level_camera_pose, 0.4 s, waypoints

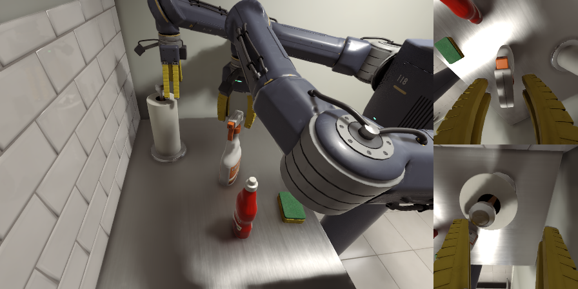R -132 323 667, 0 100 0, -6 0 100, 110. L 73 328 502, 0 100 0, -93 0 38, 57. Camera 1486, 3 65 76, 100 -5 0
R467581417500600500494500600110 L518582375500600500407500538057

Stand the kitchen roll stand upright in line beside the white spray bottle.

R467579417 L518581375500600500407500538064
